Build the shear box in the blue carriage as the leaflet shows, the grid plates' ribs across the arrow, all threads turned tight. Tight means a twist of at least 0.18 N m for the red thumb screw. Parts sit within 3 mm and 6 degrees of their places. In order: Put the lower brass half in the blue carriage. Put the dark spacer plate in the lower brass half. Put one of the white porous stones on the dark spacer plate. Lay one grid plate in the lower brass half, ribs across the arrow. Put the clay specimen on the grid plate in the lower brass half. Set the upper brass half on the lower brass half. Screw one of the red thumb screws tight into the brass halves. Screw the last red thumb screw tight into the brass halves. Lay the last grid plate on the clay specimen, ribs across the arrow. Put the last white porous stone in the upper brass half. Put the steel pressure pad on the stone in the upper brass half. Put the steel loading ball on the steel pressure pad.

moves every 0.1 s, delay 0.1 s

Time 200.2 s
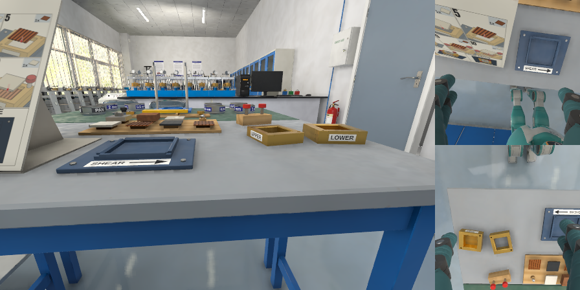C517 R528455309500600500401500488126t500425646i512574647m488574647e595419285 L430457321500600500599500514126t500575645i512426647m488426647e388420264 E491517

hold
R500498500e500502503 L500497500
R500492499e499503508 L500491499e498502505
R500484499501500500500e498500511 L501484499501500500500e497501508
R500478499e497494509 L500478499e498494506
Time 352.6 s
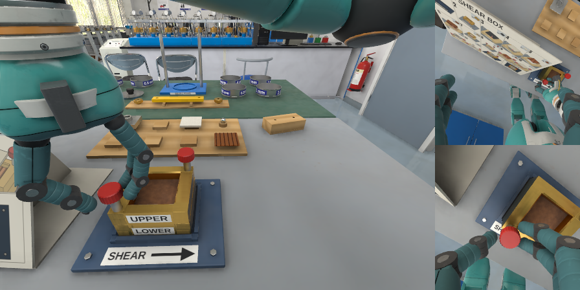C533 R464542288500600500578500562026t500478645i512522647m488521647e536493305 L408458296500600500591500541126t500575645i512426647m488426647e391431231 E475533

R501500500500454499500
R501500500499443500500
R501500499499441500500
R501500500500440500500e501487504
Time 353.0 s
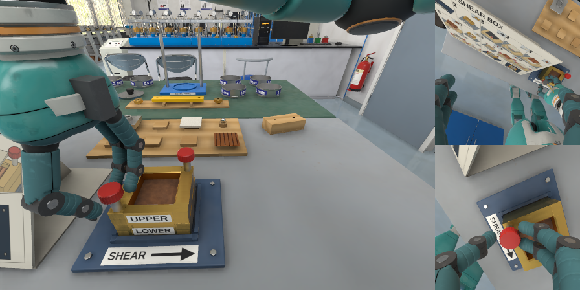C533 R464542287500600500513500599027t500477645i512522647m488521647e536489307 L408458296500600500591500541126t500575645i512426647m488426647e391431231 E475533

R501500500500440499500
R501500501500440499500
R501500501499441500500
R501500501499441500500
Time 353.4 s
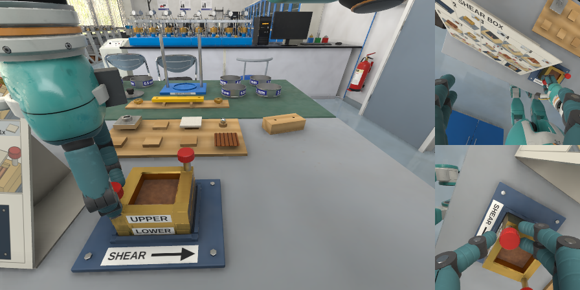C533 R465542288500600500439500580027t500477645i512522647m488521647e536485308 L407458296500600500591500541126t500575645i512426647m488426647e391431231 E475533

R501500501500441500500
R500500501500441500500e499489503
R500500501500441499500
R500500501500440499500
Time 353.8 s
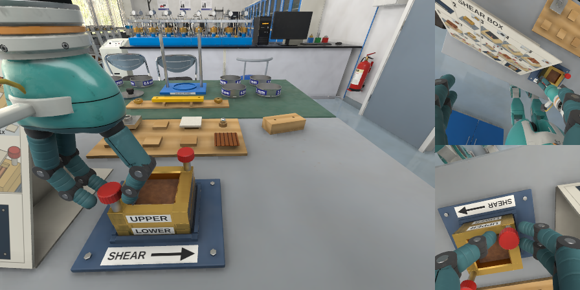C533 R465542288500600500400500493027t500477645i512522647m488521647e536480309 L407458296500600500591500541126t500575645i512426647m488426647e391431231 E475533

R500499501500441500500
R500500501499441500500
R499500501500440499500
R499500501500440499500e497491500
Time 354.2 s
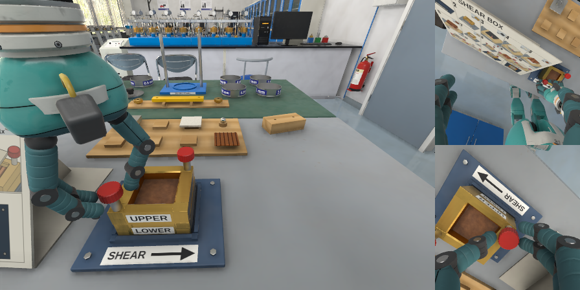C533 R465541288500600500434500425027t500477645i512522647m488521647e536478310 L408458296500600500591500541126t500575645i512426647m488426647e391431231 E475533

R499500500500441500500
R499500500499440500500
R499500499500440499500
R498500500500440500500
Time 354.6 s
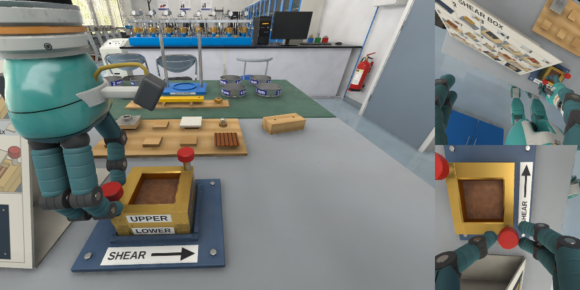C533 R464542288500600500517500401027t500477645i512522647m488521647e536476310 L407458296500600500591500541126t500575645i512426647m488426647e391431231 E475533

R499500499500441500500t500503500i500495499m500496500e498493500
R500500499500441499500t500504500i500494499m500495500
R500500499500444499500i500494500
R499500500499465500500t500504500i500495500m500495500
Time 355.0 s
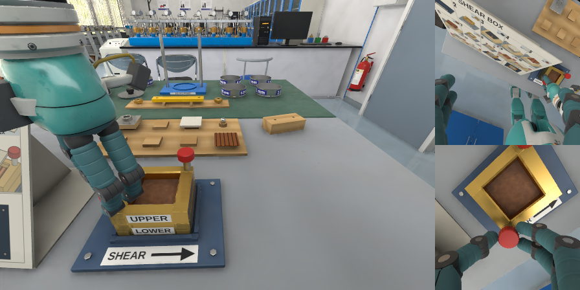C533 R464542288500600500591500459020t500480645i512518647m488518647e535473310 L408458296500600500591500541126t500575645i512426647m488426647e391431231 E475533

Rt500500501i500499500m500499500
R500500500500498500500t500503499i500496498m500497499
Rt500506497i500493497m500495498
R500500500500504500500t500508497m500494498
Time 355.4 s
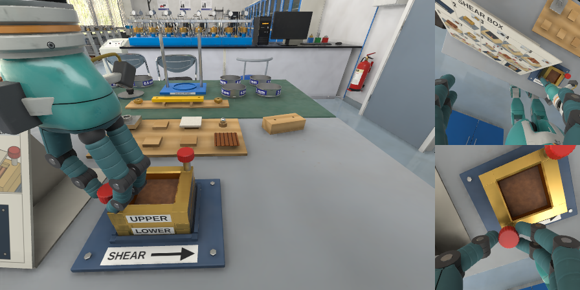C533 R464542288500600500595500469019t500481646i512518647m488517647e535473310 L408458296500600500591500541126t500575645i512426647m488426647e391431231 E475533

R500500501500524500500t500513495i500489496m500490496
R500500501500544500500t500516493i500486495m500488495
R500500501501554500500
R501500501501556501500t500516493i500486495m500487495e501501500
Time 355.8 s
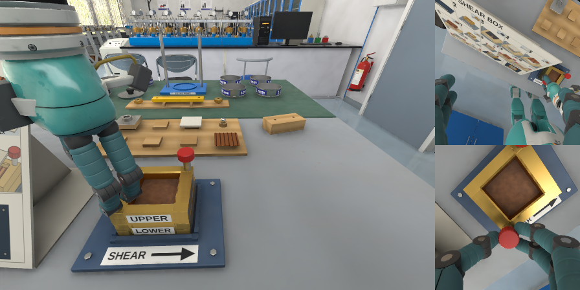C533 R464542288500600500573499431016t500483645i512516646m488515646e535474310 L408458296500600500591500541126t500575645i512426647m488426647e391431231 E475533

R501500500500556501500
R501500500500556500500
R501500500500556500500
R501500500500556500500m500488496
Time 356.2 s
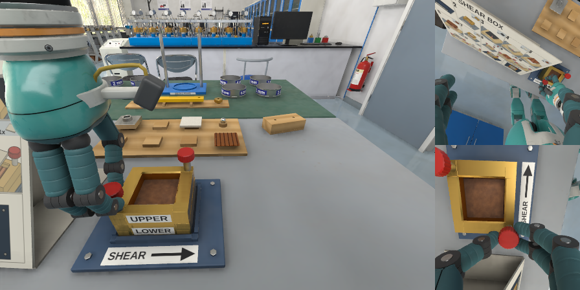C533 R464542288500600500487500401016t500483645i512516646m488515646e536476309 L407458296500600500591500541126t500575645i512426647m488426647e391431231 E475533

R501500499500556500500
R501500499501556500500
R501500498501556500500e501503500
R501500498500556501500t500519492i500484494m500486495
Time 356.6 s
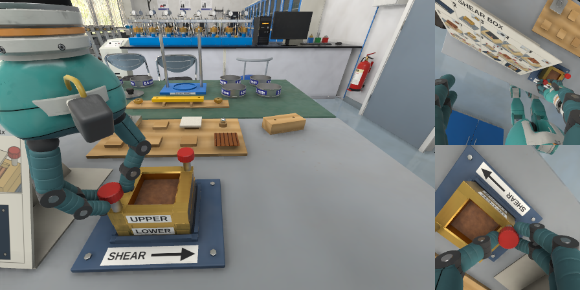C533 R465542288500600500424500435016t500483645i512516646m488515646e536478309 L408458296500600500591500541126t500575645i512426647m488426647e391431231 E475533

R501500498500556501500t500521490i500483493m500484494
R500500498500557500500t500523489i500481492m500482493
R500500498500556500500
R500500498500556500500
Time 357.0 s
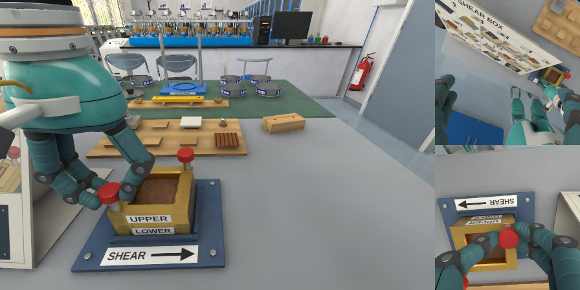C533 R465542288500600500401500513015t500483645i512516646m488515646e537481309 L408458296500600500591500541126t500575645i512426647m488426647e391431231 E475533

R499500497500556500500
R499500498500556500500e499506498
R499500498500556501500
R498500498500553501500
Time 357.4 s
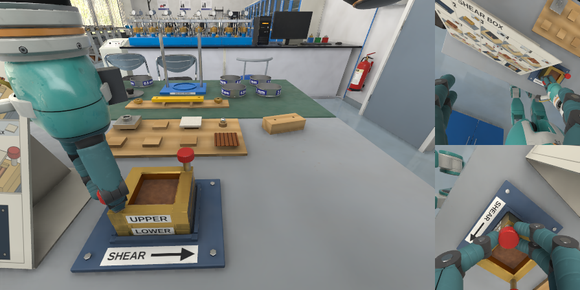C533 R465542288500600500443500582015t500483645i512516646m488515646e536484308 L408458296500600500591500541126t500575645i512426647m488426647e391431231 E475533

R498500498500534500500
hold
hold
hold
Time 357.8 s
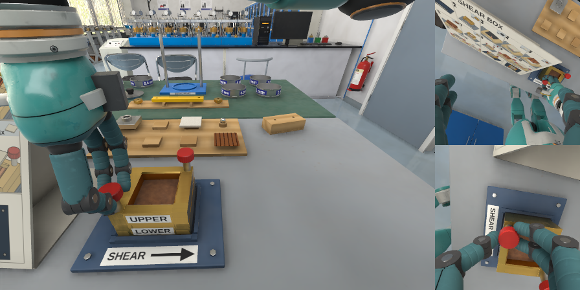C533 R465542288500600500479500598015t500483645i512516646m488515646e536487307 L408458296500600500591500541126t500575645i512426647m488426647e391431231 E475533

R499500499500520501500
R498500499500537501500
R498500499500528500500
R499500499500511500500
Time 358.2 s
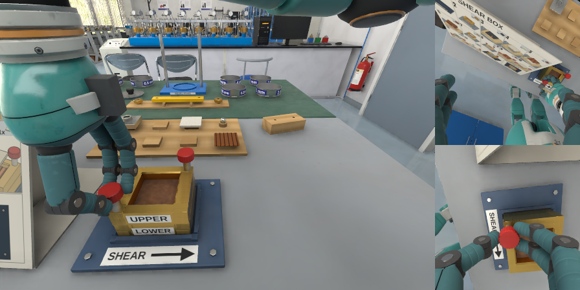C533 R465542288500600500513500599015t500484644i512516646m488515646e536489307 L408458296500600500591500541126t500575645i512426647m488426647e391431231 E475533

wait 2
Rt500517492i500485494m500486494
Rt500506498i500495498m500495498
Rt500499500i500501500m500501500
R499500500t500498500i500502500m500502500
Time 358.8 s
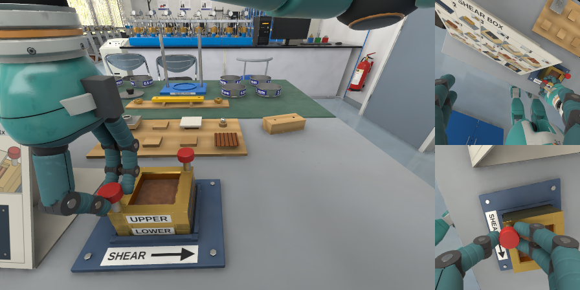C533 R465542288500600500515500599015t500483644i512516646m488516646e536489307 L408458296500600500591500541126t500575645i512426647m488426647e391431231 E475533

Rt500497500i500503500m500502500
Rt500496500i500504500m500503500
Rm500503500
Rt500498500
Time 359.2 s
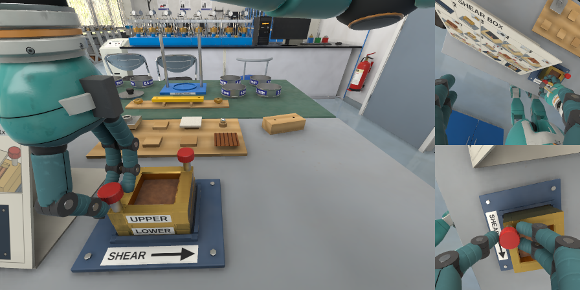C533 R464542288500600500515500599023t500479645i512520646m488520647e536489307 L408458296500600500591500541126t500575645i512426647m488426647e391431231 E475533

Rm500502500
Rt500499500i500501500m500502500
R500499500
R500496500t500498501i500501500
R501491501t500495501i500504500m500504500
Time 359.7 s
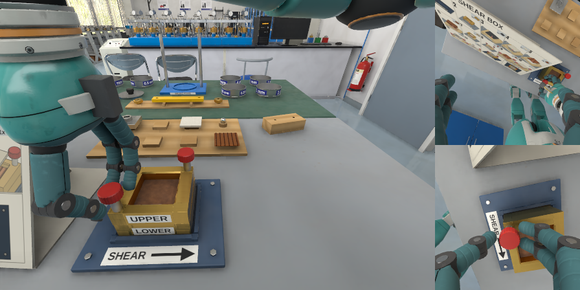C533 R464542287500600500515500599028t500477645i512522647m488523647e536489307 L408458296500600500591500541126t500575645i512426647m488426647e391431231 E475533

R504486505t500487501i500513500m500512500
R507482511t500481500i500519500m500519500
R513483522499499500500
R520487532499498500500
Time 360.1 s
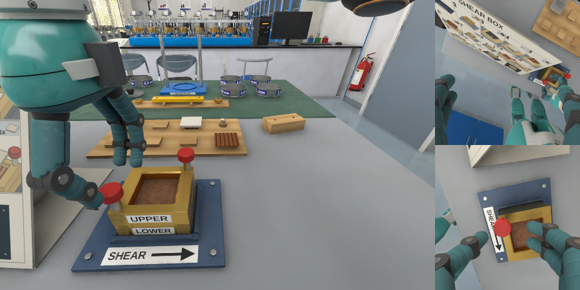C533 R467535291500600500515500599055t500463646i512535647m488535647e538486308 L408458296500600500591500541126t500575645i512426647m488426647e391431231 E475533

R525491539500497500500e530488509
R526494542500497500500
R526496543500497500500
R527499543500497500500
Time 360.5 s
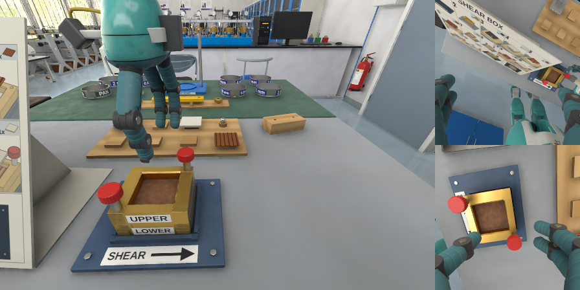C533 R478532308500600499511501599067t500457645i512542647m488542647e550481311 L408458296500600500591500541126t500575645i512426647m488426647e391431231 E475533

R527500543500497500500
R527501543500497500500
R526506542
R524512540500498499500
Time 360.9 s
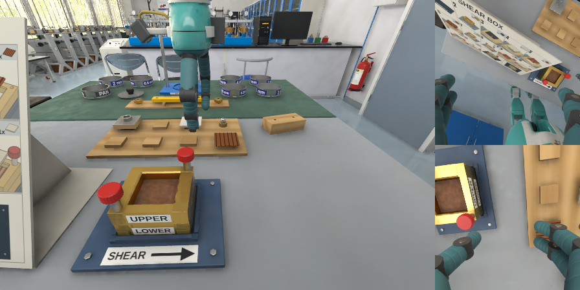C533 R490532326499600499506501600067t500457645i512542647m488542647e562479312 L408458296500600500591500541126t500575645i512426647m488426647e391431231 E475533

R522520537500497500500
R520527533501497500500
R518530529501497500500
R515527524
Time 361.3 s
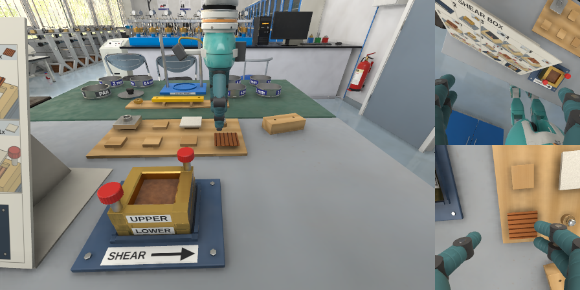C533 R501543343500600499502501600067t500457645i512542647m488542647e568483311 L408458296500600500591500541126t500575645i512426647m488426647e391431231 E475533

R509520516500499500500
R505513508e500501500
R502506503501499500500
hold
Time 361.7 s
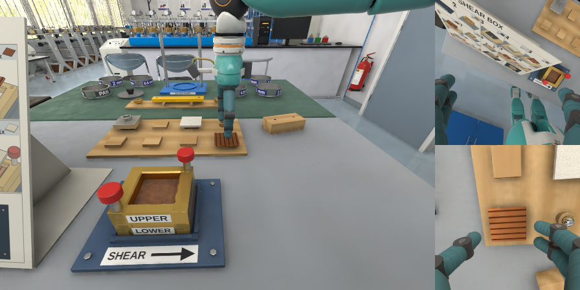C533 R504549348500600499500501600067t500457645i512542647m488542647e568484310 L408458296500600500591500541126t500575645i512426647m488426647e391431231 E475533

hold
hold
R500506500
R500513499
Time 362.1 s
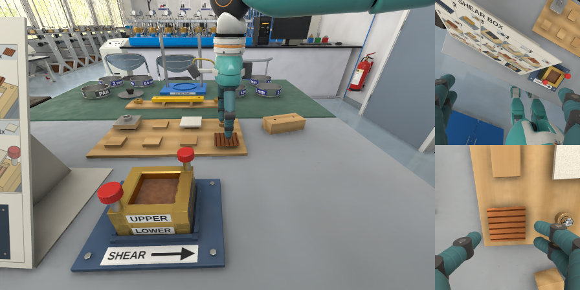C533 R504550348500600500500500600067t500457645i512542647m488542647e568485310 L408458296500600500591500541126t500575645i512426647m488426647e391431231 E475533

R500519498
R499520499
R500516499
R500509500
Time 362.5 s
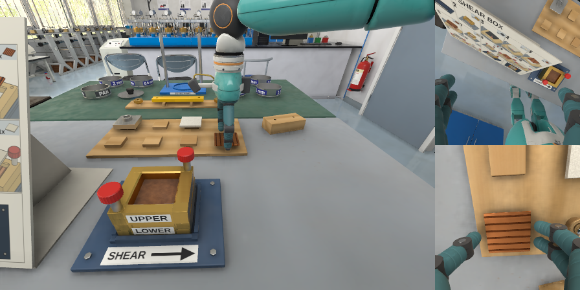C533 R504558347500600500500500600067t500457645i512542647m488542647e567488310 L408458296500600500591500541126t500575645i512426647m488426647e391431231 E475533

hold
hold
Rt500504500i500496500m500496500
Rt500505500i500495500m500495500
Rt500505500i500495500
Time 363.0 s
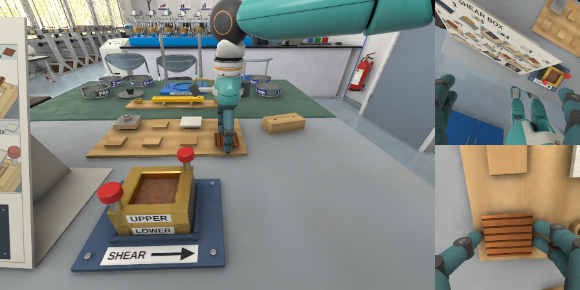C533 R504559347500600500500500600065t500459645i512540647m488541647e567489309 L408458296500600500591500541126t500575645i512426647m488426647e391431231 E475533

Rt500505500i500495500m500495500
Rt500504500i500496500m500495500
Rm500497500
Rt500508499i500494499m500494499
Rt500511498i500492499m500492499
Rt500511498
Rt500512498i500490499m500491499
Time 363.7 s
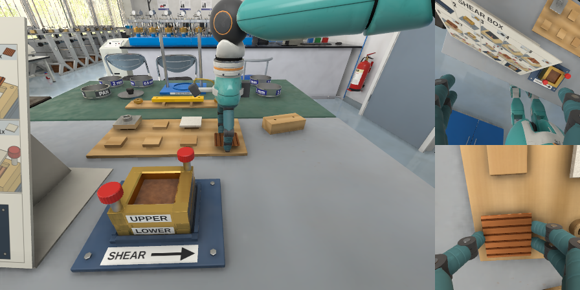C533 R504559347500600500500500600055t500464645i512536647m488536647e567489309 L408458296500600500591500541126t500575645i512426647m488426647e391431231 E475533

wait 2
R500496499
R499489497500499500500
R495478492500497500500
R492468486500495500500
